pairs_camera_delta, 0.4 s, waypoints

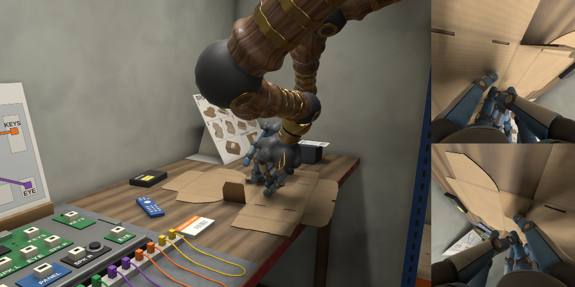R 128 71 1223, -63 76 -16, 46 20 -86, 0, tips 0 29 159, 36 10 190, -1 38 190, -32 4 190. L 140 120 1114, -31 75 58, -79 14 -60, 0, tips 0 -25 162, 25 -6 187, -1 -34 190, -32 -4 189. Base. Camera 401, 1 -98 -22

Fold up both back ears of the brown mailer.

R: position x=+0 y=+10 z=+0 rotation rx=-0.1 ry=+0.0 rz=+0.0 thumb thumb_x=+0 thumb_y=+2 thumb_z=-1 index index_x=-1 index_y=-6 index_z=+0 middle middle_x=+0 middle_y=-2 middle_z=+0 | L: position x=+1 y=+8 z=+0 rotation rx=-0.3 ry=+0.0 rz=-0.1 thumb thumb_x=+0 thumb_y=-1 thumb_z=-1 index index_x=+45 index_y=-1 index_z=+5 middle middle_x=+0 middle_y=+1 middle_z=+0 ring ring_x=+0 ring_y=+0 ring_z=+0 | base forward=+0 left=+0 turn_left=+0.0
